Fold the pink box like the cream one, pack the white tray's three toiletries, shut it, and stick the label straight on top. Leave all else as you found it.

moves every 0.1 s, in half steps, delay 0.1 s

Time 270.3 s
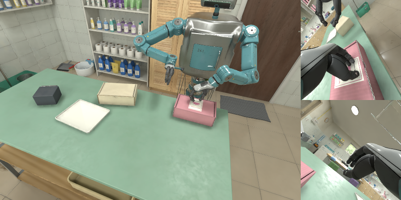C539 R534627452480562424484421440020t515530625i522564625m504564625e488605546 L580651442500600500600500493028t516475624i521432625m504431625e664625468

L502490501
L501476503500502500500
L515452515500510500500
L528436527500518500500
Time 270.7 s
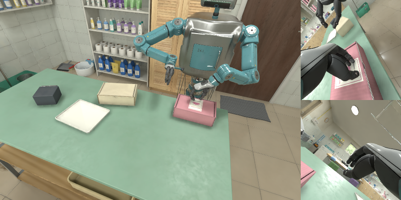C539 R534627452480562424484421440020t515530625i522564625m504564625e488605546 L581650443500600500600500492028t516475624i521432625m504431625e664624468

R500500500 L524454523500514500500
L509482509
hold
hold
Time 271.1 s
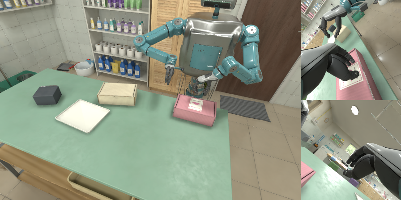C539 R534627452480562424484421440020t515530625i522564625m504564625e488605546 L585640447500600500599500483028t516475624i521432625m504431625e667622466

hold
hold
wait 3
Rt500498500i499502500m500502501 L541502521495506502500t500506500i500494500m500495500
L583502539492514502500t500511500i500489500m500489500
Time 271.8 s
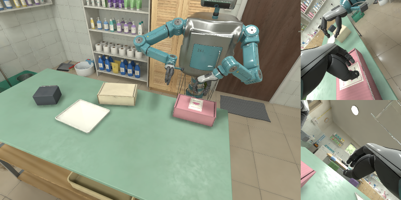C539 R534627452480562424484421440020t515530625i522564625m504564625e488605546 L586639447500600499599500483028t516475624i521432626m504431625e666622466

R502498501 L604500548489516503500t500516500i500484500m500485500
Rm500501500 L602500547489516503500t500518500i500483500m500483500
L602502547489518503500t500518500i500483500m500483500
L602502547489518503500t500513500i500488500m500487500
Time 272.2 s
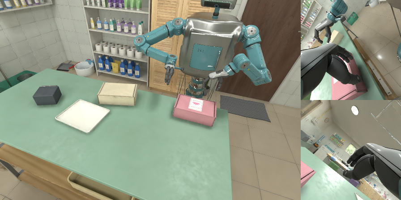C539 R534627452480562424484421440024t515528625i521566625m504566626e488604546 L607640457497600491596501472065t515493625i521412626m504413625e686626471

R502500501 L602502547492518502500
L594502545492516502500
L559500530495510502500
L521500512498504499500
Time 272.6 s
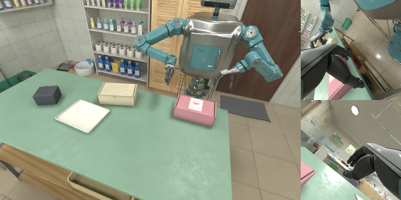C539 R534627452480562424484421440024t515528625i521566625m504566626e488604546 L627640467493598484592500461085t515503625i521403626m504403625e709624481

hold
hold
hold
hold
L501500498
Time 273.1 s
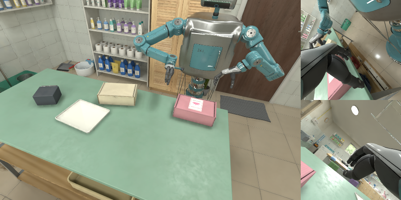C539 R534627452480562424484421440024t515528625i521566625m504566626e488605546 L628640467493598484592500460085t515503625i521403626m504403625e712623482

hold
L501500498
L501500498
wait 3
R503496495497498501500
R507490483495494502500
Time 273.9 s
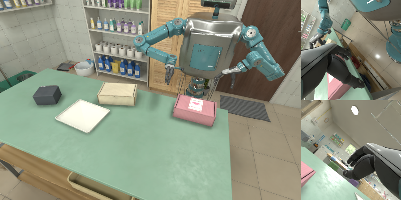C539 R534627452480561424484421440024t515528625i521566625m504566626e488605546 L628640467493598484592500460085t515503625i521403626m504403625e712623482

R513482473494490503500
R519476462490484506500
R523470454486480508500
R527462447483478509500e508502477
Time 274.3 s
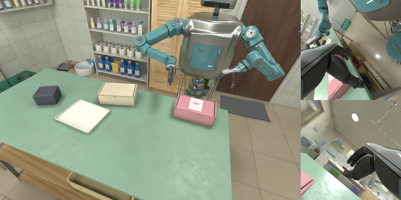C539 R537623445486556418493417445024t515528625i521566625m504566626e489604543 L628640467493598484592500460085t515503625i521403626m504403625e712623482

R532456442484476512500e510504474
R536454440482472515500e513504468
R538450436483470518500e512500466
R538450436484468521500e513498464
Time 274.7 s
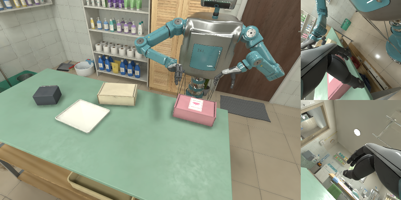C539 R545613432497544410511411456024t515528625i521566625m504567626e491605537 L628640467493598484592500460085t515503625i521403626m504403625e712623483

R539450437486468524500e515496460
R537454438489468528500e519496458
R533460441491468532500e522494457
R528466442497470535500e523492455
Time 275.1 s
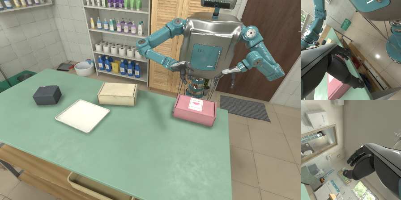C539 R553603420509537407533411468024t515528625i521566625m504567626e494604529 L628640467493598484592500460085t515503625i521403626m504403625e712623482

R519474444503474536500e523490454
R510484449508476534500e525488455
R501492453513478535500e527484455
R494500458517482535500e530482455
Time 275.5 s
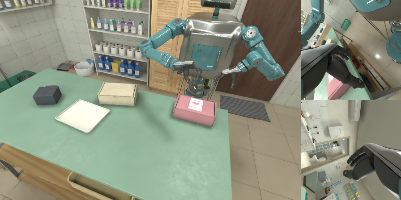C539 R557598408518541411561424477024t515528625i521566625m504567626e500602519 L628640467493598484592500460085t515503625i521403626m504403625e712623482

R485510464524484534500e530480457
R479516472528486532500e531478460
R473522483532490529500e530476462
R472524493536490527500e531476465
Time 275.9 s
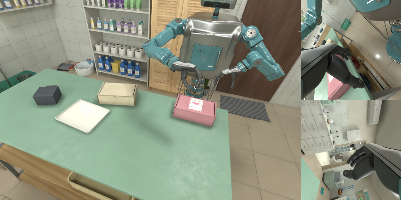C539 R554601400515562423582449475024t515528625i521566625m504567626e507598509 L628640467493598484592500460085t515503625i521403626m504403625e712623482

R471528502540492522500e530476466
R473530512540492518500e531476469
R476528523541492516500e529476473 Le496504503
R481524531541492513500e528478474
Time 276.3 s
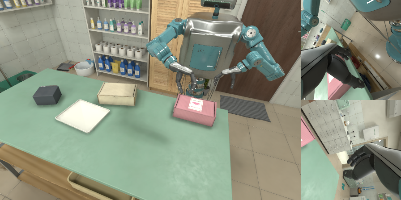C539 R547607402508583444590470469024t515528625i521566625m504567626e513593502 L628640467493598484592500460085t515503625i521403626m504403625e712623482

R483524534539492512500e527480476
R486520533535494510500e525480480
R491516536535494508500e523482483
R494512536531494506500e519484486
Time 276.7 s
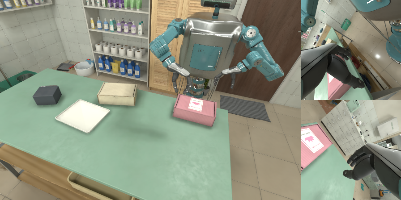C539 R543613410503595470594487468024t515528625i521566625m504567626e519589497 L628640467493598484592500460085t515503625i521403626m504403625e712624483

R494510531528494504500e519484490
R497506526521496503500e514488492
R500504521515496502500e510492494
R499504513509498500500e505498496
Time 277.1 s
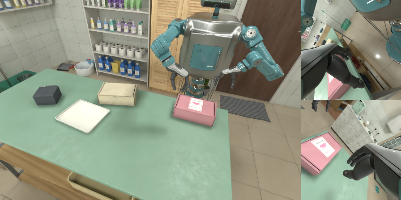C539 R543615417501599488595495470024t515528625i521566625m504567626e523586495 L628640467493598484592500460085t515503625i521403626m504403625e712624483

R500500504503498502500
R499500502502500501500
R500500500
hold
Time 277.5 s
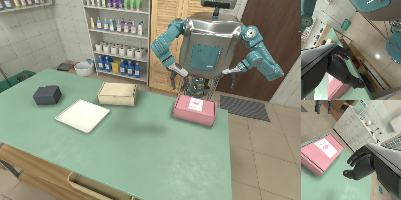C539 R542615419501600491596497471024t515528625i521566625m504567626e523585494 L628640467493598484592500460085t515503625i521403626m504403625e712624483

hold
B503496499
B509486498
B517474496
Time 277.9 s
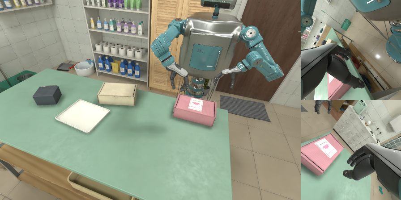C539 R541615418501600491595497470024t515528625i521566625m504567626e523585494 L627640466493598484592500460085t515503625i521403626m504403625e711624482

B524463494
B529456492
B530454492
B528456493
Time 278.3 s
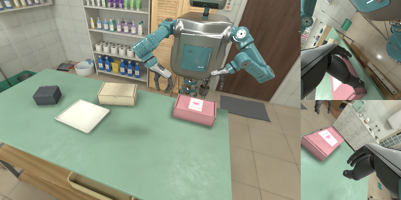C539 R518615414501600491595496468024t515528625i521566625m504567626e504585491 L605640461493598484591500458085t515503625i521403626m504403625e692624476

B524463494
B517473495
B509486497
hold
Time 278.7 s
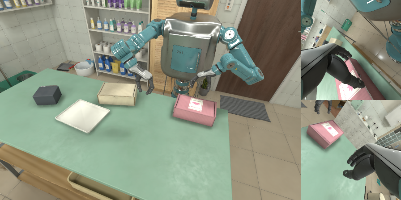C539 R498615411501600491594496467024t515528625i521566625m504567626e483585488 L585640456493599484590499456085t515503625i521403626m504403625e671624469

hold
hold
hold
hold
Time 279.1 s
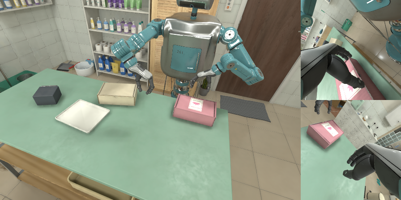C539 R499615412501600491594496467024t515528625i521566625m504567626e483585488 L586640456493598484590500456085t515503625i521403626m504403625e670624469

hold
hold
R500506500 L500504500
R498520499e503528495 L500518500e509502491
R499536497e500554491 L500534500e516512484
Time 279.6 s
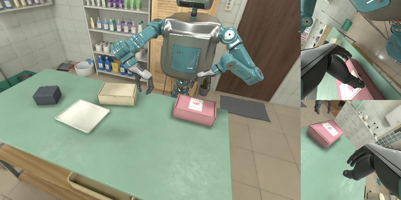C539 R498615412501600491594496467024t515528625i521566625m504567626e483586488 L586640456493598484590500456085t515503625i521403626m504403625e670624469

R499550497503500499500e497572489 L499548497e514524483
R499556497e495576493 L499554497502500501500e512530486
R500554500e492576493 L500552500e511532488
R500544500e492570493 L500544500500500500500e508532486
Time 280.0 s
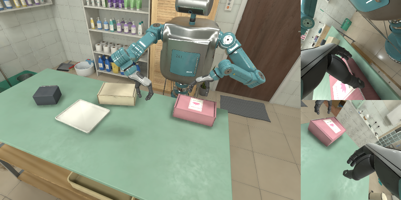C539 R498626411501600492594496467024t515528625i521566625m504567626e482600486 L586650456493599485590500456085t515503625i521403626m504403625e673628466

R500540500e492566493 L500542500e506532485
R500538500e490566492 L500540500e508532486
R501532503e490562492 L500534500e505530482
R501518503499500502500e493546492 L501520503e505518482
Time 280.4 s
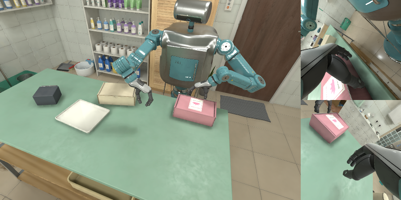C539 R498635411501600491594496467024t515528625i521566625m504567626e480615484 L586660456493599485590500456085t515503625i521403626m504403625e675635463

R501502503497500501500e497520496 L501504503e505502491
hold
L500500500
L499504497500500500500
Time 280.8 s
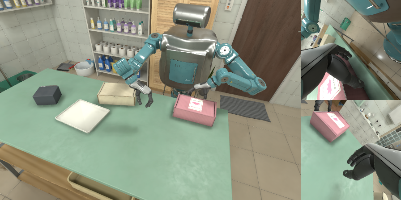C539 R498636412500600490594496467024t515528625i521566625m504567626e479620484 L586661456493599485590500456085t515503625i521403626m504403625e676637461

hold
L497502496
L492502486497500501500
L489504478
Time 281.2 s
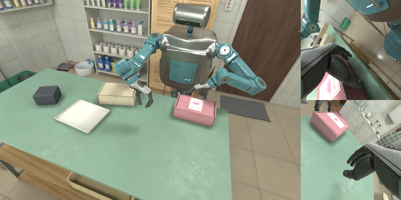C539 R499637412500600490594496467024t515528625i521566625m504567626e479621484 L586662456493599485590500456085t515503625i521403626m504403625e676637461

L490504481497500501500
L491502483496500503500
L492500482
L491500475496500503500t499500500
